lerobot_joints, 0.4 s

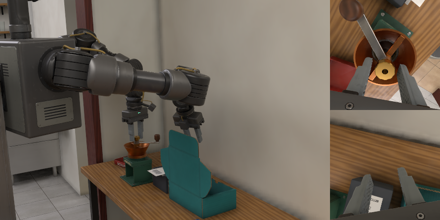R joints 75 20 -79 77 -72 -31 -53, 669 -133 198, 41 9 -91, 20 -98 0, 40. L joints 99 6 -123 84 -59 12 -95, 557 96 188, 0 0 -100, -99 -11 0, 40. Torso joints 894. Base. Camera -558 -1293 664, 67 72 -20, 73 -68 -4
{"right_j1.pos": 75.5, "right_j2.pos": 19.5, "right_j3.pos": -78.8, "right_j4.pos": 76.7, "right_j5.pos": -72.3, "right_j6.pos": -31.2, "right_j7.pos": -53.4, "right_grip.pos": 37, "left_j1.pos": 99.1, "left_j2.pos": 6.4, "left_j3.pos": -122.9, "left_j4.pos": 84.2, "left_j5.pos": -59.1, "left_j6.pos": 12.0, "left_j7.pos": -95.1, "left_grip.pos": 37, "t1.pos": 894.0, "forward.pos": 0.0, "left.pos": 0.0, "turn_left.pos": 0.0}

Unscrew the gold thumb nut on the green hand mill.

{"right_j1.pos": 75.5, "right_j2.pos": 19.5, "right_j3.pos": -78.8, "right_j4.pos": 76.6, "right_j5.pos": -72.2, "right_j6.pos": -31.2, "right_j7.pos": -53.4, "right_grip.pos": 37, "left_j1.pos": 99.2, "left_j2.pos": 6.4, "left_j3.pos": -122.9, "left_j4.pos": 84.2, "left_j5.pos": -59.1, "left_j6.pos": 12.0, "left_j7.pos": -95.1, "left_grip.pos": 0, "t1.pos": 894.1, "forward.pos": 0.0, "left.pos": 0.0, "turn_left.pos": 0.0}
